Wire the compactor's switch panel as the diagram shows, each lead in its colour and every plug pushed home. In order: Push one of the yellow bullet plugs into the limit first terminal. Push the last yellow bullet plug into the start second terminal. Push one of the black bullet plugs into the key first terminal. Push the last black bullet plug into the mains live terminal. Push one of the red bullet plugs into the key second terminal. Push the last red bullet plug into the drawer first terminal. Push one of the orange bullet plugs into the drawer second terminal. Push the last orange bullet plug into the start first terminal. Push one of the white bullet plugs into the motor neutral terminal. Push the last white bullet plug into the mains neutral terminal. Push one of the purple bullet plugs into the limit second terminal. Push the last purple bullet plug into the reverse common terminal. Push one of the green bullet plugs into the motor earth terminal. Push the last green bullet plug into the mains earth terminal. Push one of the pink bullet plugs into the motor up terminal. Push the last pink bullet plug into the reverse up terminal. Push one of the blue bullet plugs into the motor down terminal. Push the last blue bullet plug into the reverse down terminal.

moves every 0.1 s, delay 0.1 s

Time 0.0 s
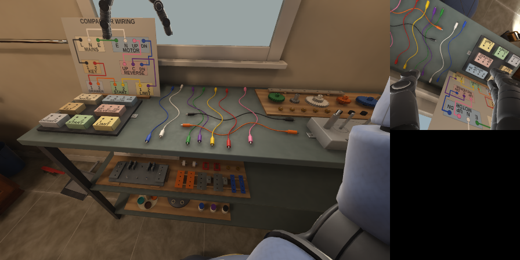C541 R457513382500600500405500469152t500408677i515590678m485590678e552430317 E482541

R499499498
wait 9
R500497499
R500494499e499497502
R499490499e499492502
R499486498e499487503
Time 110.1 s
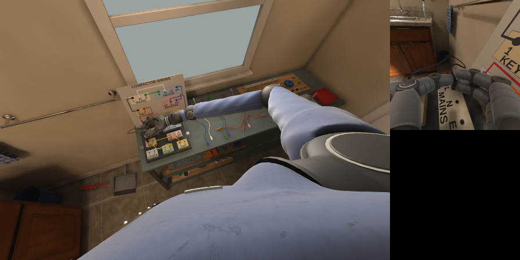C559 R415701375409540493492500600010t500483658i515513658m485516659e593620368 E481558

Rt500494500i500507501m500506500
Rm500502500
Rt500501499
Rt500501500
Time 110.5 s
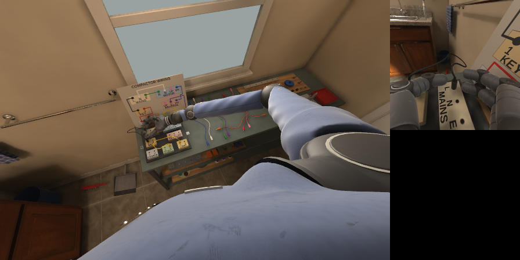C559 R415701375409541493492500600028t500474658i515524660m485525660e593620368 E481558

hold
R501497499
R503494499
R507488499
R510479499e514487503
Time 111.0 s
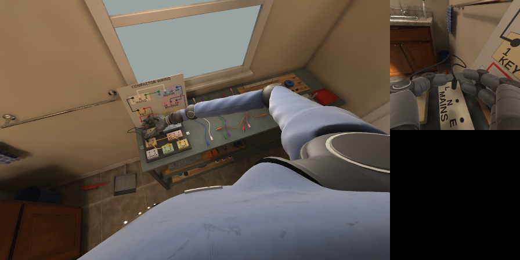C559 R416699374409541493492500600028t500474658i515524660m485525660e594620368 E481558

R514469500501500500500e519480505
R516461500502500499500e522476505
R521461503505498498500e525471505
R528466506509495496500e526465506
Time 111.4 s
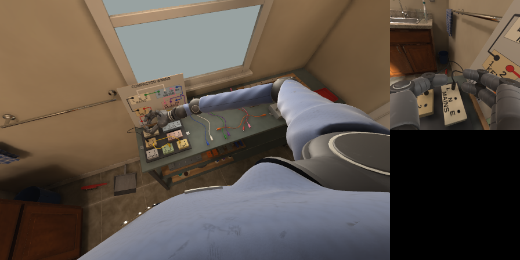C559 R421687375409541494493499600028t500474658i515524660m485525660e602612370 E481558

R538475509514492493500e529461505
R547484512519490491500e532458503
R552490514522487490500e532457501
R555493515523485489500e531457499
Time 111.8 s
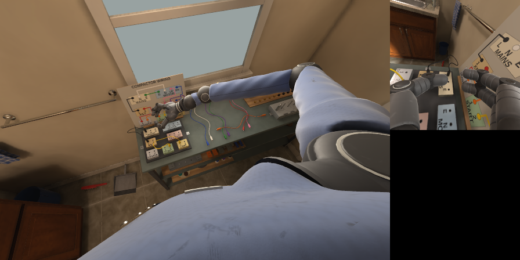C559 R437677379414550495482480596028t500474658i515524660m485525660e614596372 E481558

R555494515522484488500e529459497
R556495515522484487500e527461495
R555495515521483487500e524464494
R554495515520482487500e523466493
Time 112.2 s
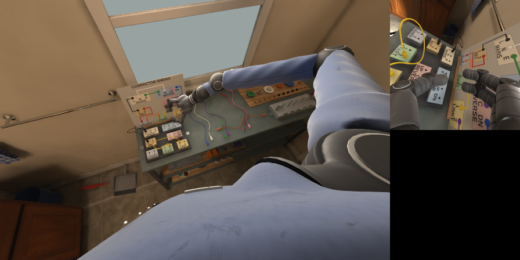C559 R461675386424565497458455578028t500474658i515524660m485525660e627579370 E481558

R555495516519481487500e522467492
R555495515517480487500e518471492
R554496517516480487500e516473492
R552499520515480487500e512476494
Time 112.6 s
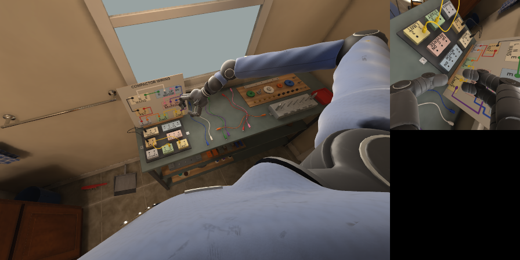C559 R485673393437578498431446548028t500474658i515524660m485525660e637565366 E481558

R548502526514481488500e508481496
R544506531512482488500e503487499
R543509536511482489500e497489503
R541512538510483489500e495490505
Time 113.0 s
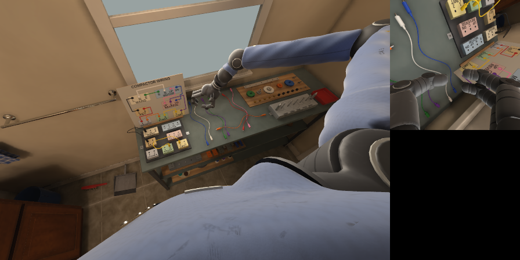C559 R506674404451587501414452516028t500474658i515524660m485525660e641557364 E481558

R540512539509483489500e491491508
R541512539508483489500e490492508
R540510539508483489500
R540512538508483489500
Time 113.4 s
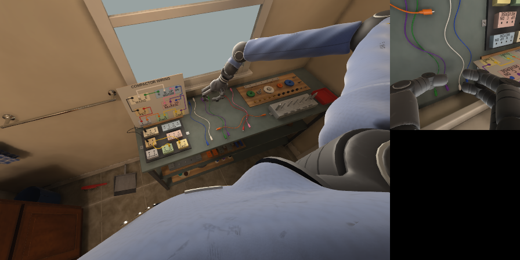C559 R527681423466594502407466484028t500474658i515524660m485525660e639553365 E481558

R540512539507482489500
R540512539507482489500e482495514
R541512539506482489500e480495515
R540511539505482489500e477496516
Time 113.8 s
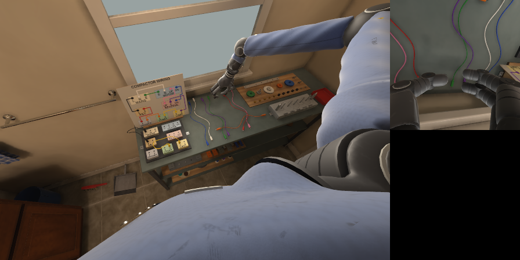C559 R545687440479598504412483456028t500474658i515524660m485525660e634550369 E481558

R537513537505483490500e477499515
R532516533504485491500e475503516
R525521526503489492500
R514525520502493494500
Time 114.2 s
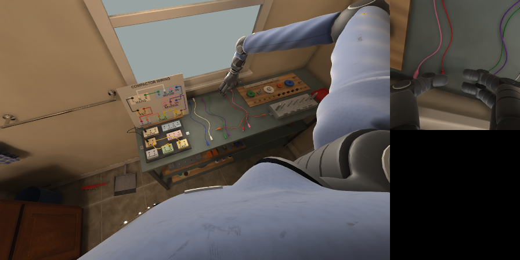C559 R560694456490599505423496436028t500474658i515524660m485525660e625549375 E481558

R507529513502496497500
R501530509
R499525504501500499500
R497517502
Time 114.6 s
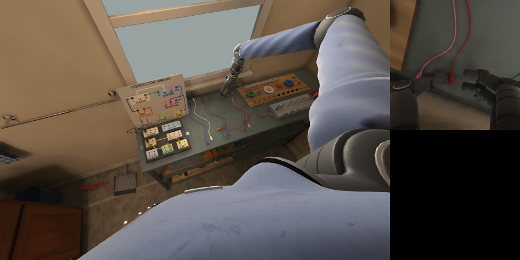C559 R563707461494600506427499432028t500474658i515524660m485525660e618556379 E481558

R498509501
hold
hold
hold
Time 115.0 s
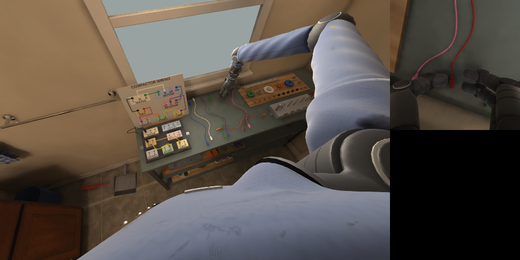C559 R563710462494600506427500432028t500474658i515524660m485525660e615559380 E481558

hold
R498504505500498500500t500504500i500496500m500496500
R496508511500497500500t500505500i500495500m500495500
R497506509500498500500
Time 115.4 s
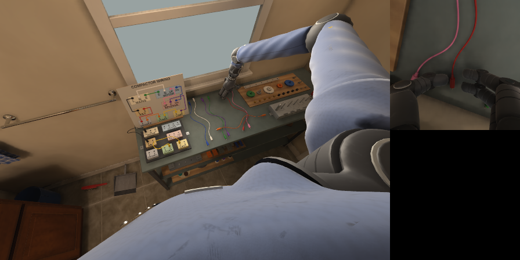C559 R562712464494600506428500431024t500476658i515522660m485523660e613560381 E481558

R498501503t500503500i500495500m500495500
R500505499t500503500i500495500m500495500e492507503
R500510498i500495500m500495500e491510502
R500508498t500503500i500495500m500495500e492508501
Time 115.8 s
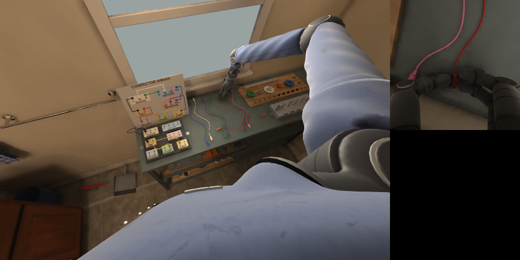C559 R562715466494600506429500430014t500481658i515516660m485517660e610562382 E481558

Rt500504500i500495500m500495500e494506501
Rt500504500m500495500
Rt500501500i500496500m500495500
Rt500498500i500496501m500501500
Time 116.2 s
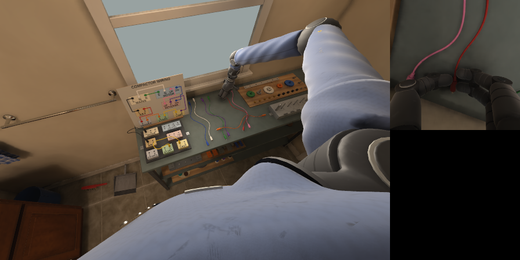C559 R562717466494600506428500430005t500484659i515511659m485512660e609563382 E481558

Ri500496501
Ri500495501
Ri500495500
Rt500502500i500498500
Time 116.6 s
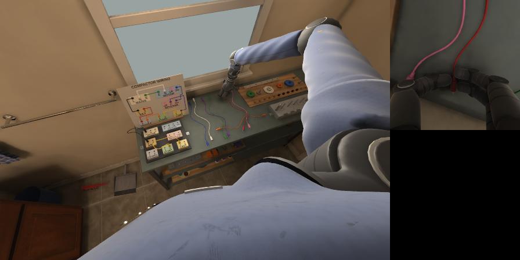C559 R562717466494600506428500430006t500482659i515507660m485513660e609563382 E481558

Rt500505498i500499499m500497499
Rt500505498
hold
Rm500497499
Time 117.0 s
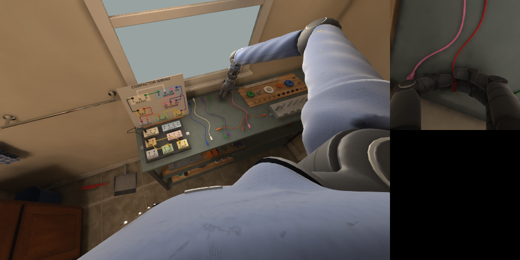C559 R562717466494600506428500430003t500484658i515505659m485513660e609563382 E481558

hold
hold
hold
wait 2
R500495498t500503499
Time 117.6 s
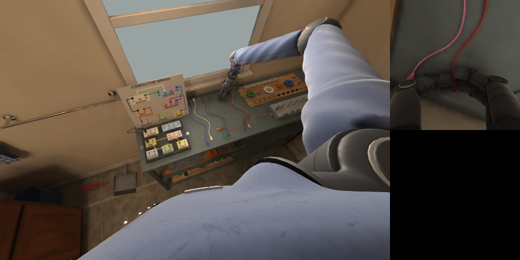C559 R562717466494600506429500430003t500484658i515505659m485513660e609563382 E481558

R500490498
R499482498i500498499m500497499
R500475496500501500500t500503498m500496498
R500467491499505500500t500504498i500497499
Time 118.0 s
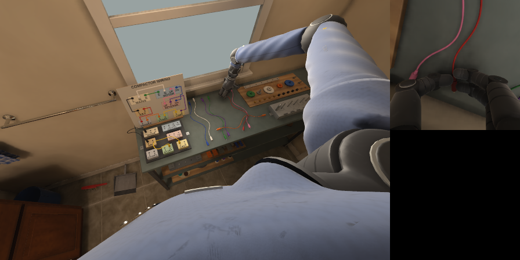C559 R562714465494600506429500430002t500485658i515506659m485513660e611561381 E481558

R501460485497509501500m500495498
R502456477495513501500t500505498e519481491
R503452472494517501500t500506497i500496498m500495498e521478490
R503450469493519501500m500494498e523480488
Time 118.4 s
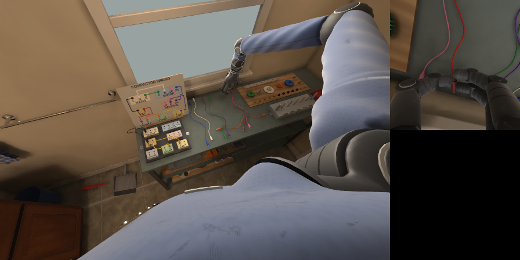C559 R563698460493600504420497439001t500485658i515505660m485512660e620552378 E481558

R503449468493519501500t500507496i500495497m500494497
R503449468492519500500m500493496
R503449468492520500500t500508496i500495497e518483487
R502450468492520500500m500492496e519483486
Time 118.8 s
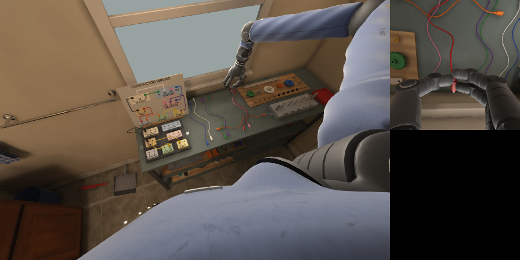C559 R564676447492600498407492464000t500485658i515504659m485512660e632543370 E481558

R503449467492519499500t500509495i500494497e517484486
R503450467492519499500
R503449468492520498500
R503449468491519498500t500510494i500493496m500491495
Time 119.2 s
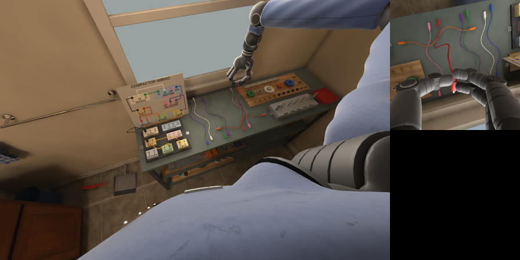C559 R566652432490599490401490497000t500485659i515504659m485512660e642536362 E481558

R502451468491519498500e511488489
R502456471492517498500t500511494i500493496m500490495e508488491
R501461475493515498500e506485492
R499466477493514498500t500512493i500492495m500489495e504478492
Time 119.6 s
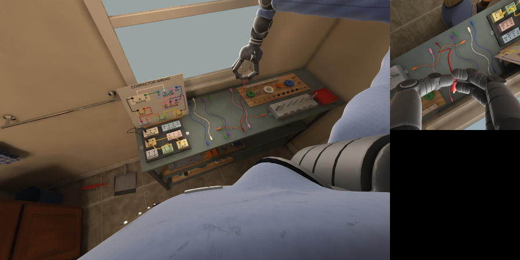C559 R567635421489598484403493522000t500486659i515503659m485512660e649531356 E481558

R492466478493517501500e504478491
R482469479492521504500t500513492i500491495m500488494
R469478484490525509500
R458488490489527514500t500514491i500490494m500487493
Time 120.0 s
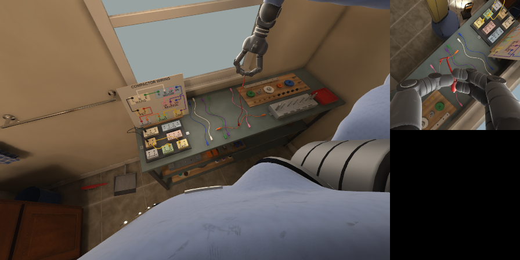C559 R562620411480595478414494551000t500486659i515503660m485512661e653524351 E481558

R450496493487528517500e513522491
R446500495485528519500t500515490i500489493m500486492e514525490
R444502495484527519500e514527490
R444504493484526518500e512529490
